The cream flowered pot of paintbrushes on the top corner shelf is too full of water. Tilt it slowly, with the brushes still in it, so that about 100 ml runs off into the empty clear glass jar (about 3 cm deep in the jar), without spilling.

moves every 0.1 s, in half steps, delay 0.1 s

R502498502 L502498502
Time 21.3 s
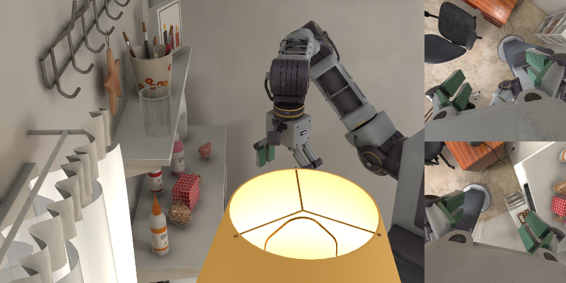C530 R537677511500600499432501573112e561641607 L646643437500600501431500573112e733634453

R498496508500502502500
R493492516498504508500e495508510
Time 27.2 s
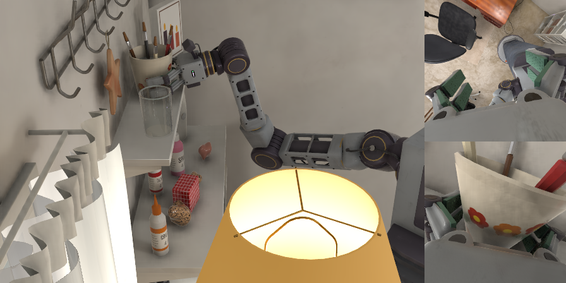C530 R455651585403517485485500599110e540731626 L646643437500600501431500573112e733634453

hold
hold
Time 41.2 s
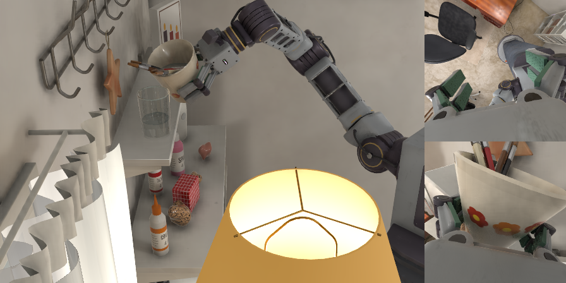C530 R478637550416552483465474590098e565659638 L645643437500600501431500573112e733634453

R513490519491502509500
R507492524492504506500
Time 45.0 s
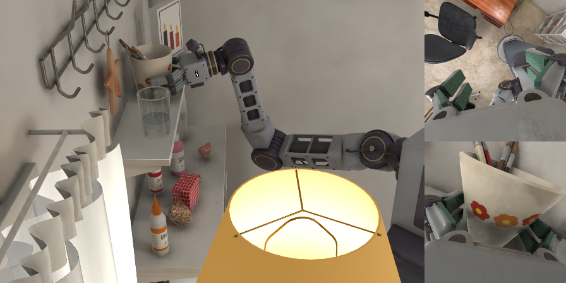C530 R460651586402517486486500599112e540733626 L645643437500600501431500573112e733634453

R587490511
R595486512
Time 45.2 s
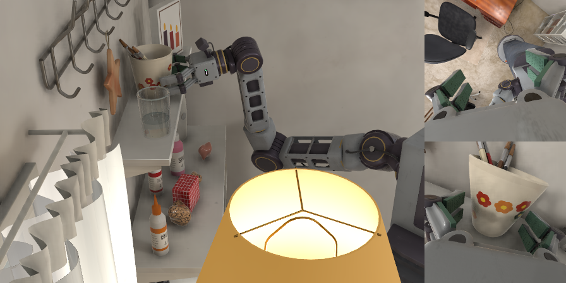C530 R468650587402517486486500599112e540735625 L646643437500600501431500573112e733634453

R595482512
R579482511
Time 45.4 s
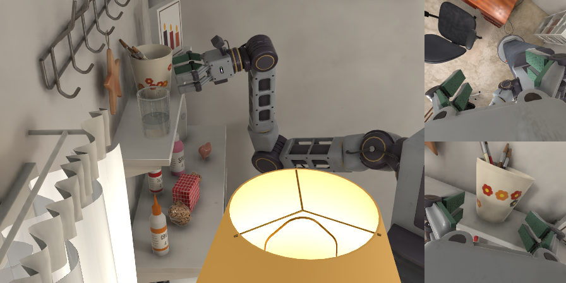C530 R478649589402517486486500599112e540735625 L646643437500600501431500573112e732634453

R555484509
R530488504
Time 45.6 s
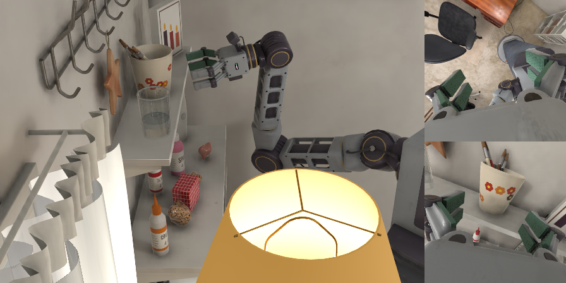C530 R485648590402517486486500599112e540734626 L646643437500600501431500573112e732634453

hold
hold
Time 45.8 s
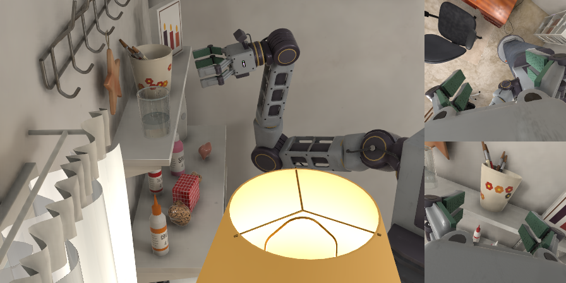C530 R488647590402517486486500599112e540733626 L646643437500600501431500573112e732634453

R504496500
R506496500
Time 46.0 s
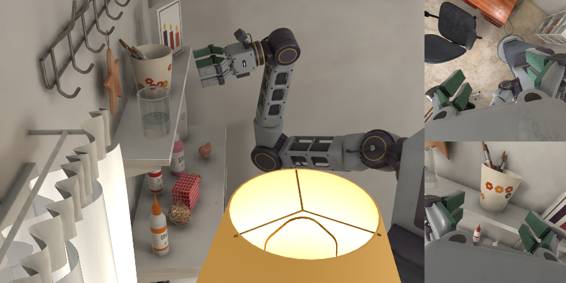C530 R487647590402517486486500599112e540733626 L646643437500600501431500573112e732634453

hold
hold
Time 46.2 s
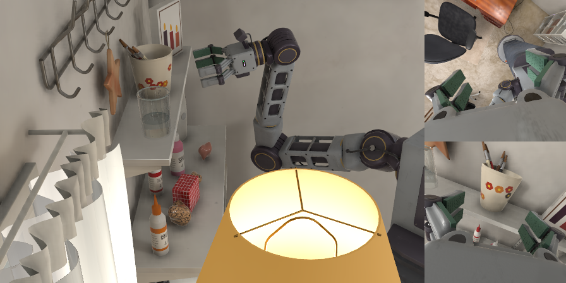C530 R487647590402517486486500599112e540733626 L646643437500600501431500573112e732634453

hold
hold
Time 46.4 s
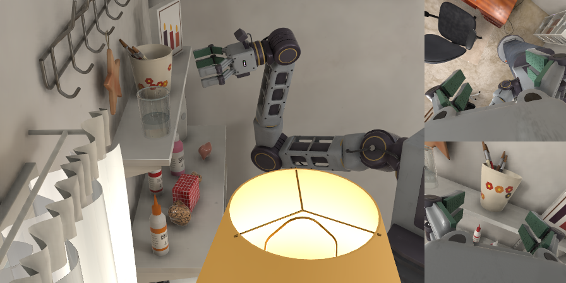C530 R488647590402517486486500599112e540733626 L646643437500600501431500573112e732634453

hold
hold
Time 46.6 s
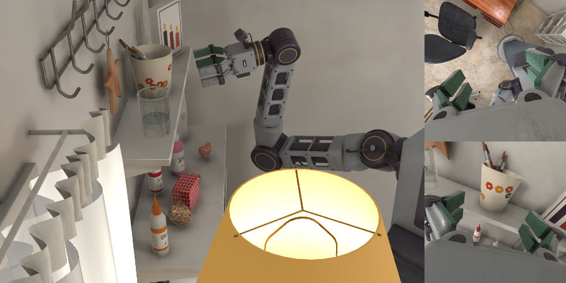C530 R488647590402517486486500599112e540733626 L646643437500600501431500573112e732634453

hold
hold
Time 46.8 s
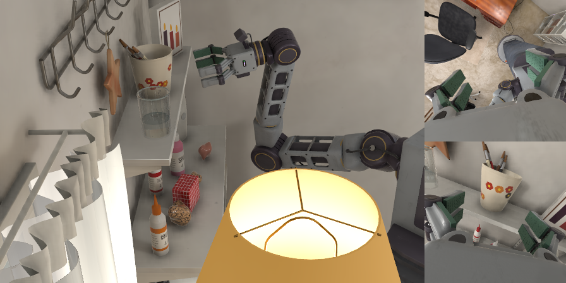C530 R487647590402518486486500599112e540733626 L646643437500600501431500573112e732634453

hold
hold
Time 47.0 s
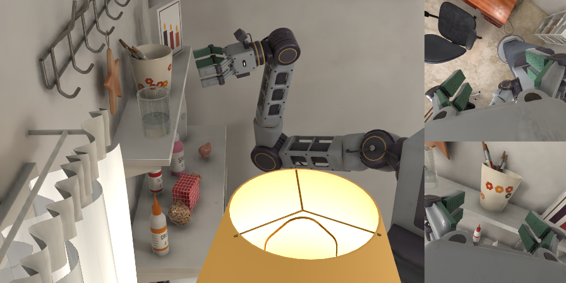C530 R488647590402518486486500599112e540733626 L646643437500600501431500573112e732634453

hold
hold
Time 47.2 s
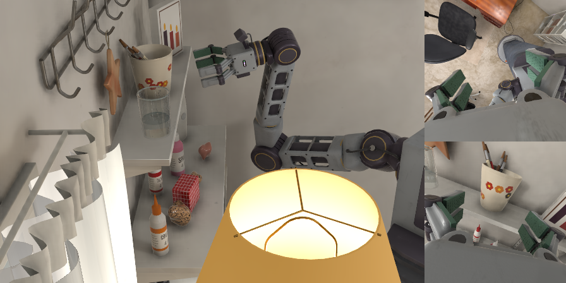C530 R488647590402517486486500599112e540733626 L646643437500600501431500573112e732634453

done
